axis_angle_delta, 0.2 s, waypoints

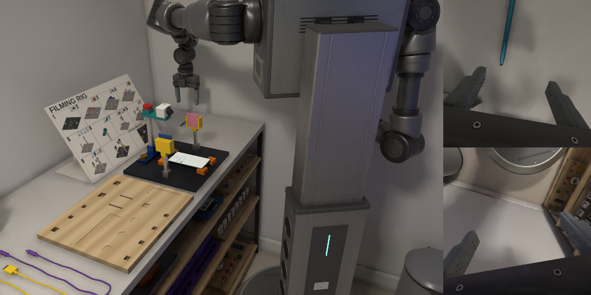R 260 -120 44, 4 0 -100, 0 100 0, 110. L 602 385 122, 0 0 -100, -48 -88 0, 82. Base. Camera -922 373 703, 87 -8 -48, -10 -99 -2

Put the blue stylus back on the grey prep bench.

right position: 0.0 0.0 0.0
left position: 0.1 0.0 -0.1; rotation: -0.74 0.67 0.00 0.3; gripper: 11.0
base: 0.0 0.0 0.0
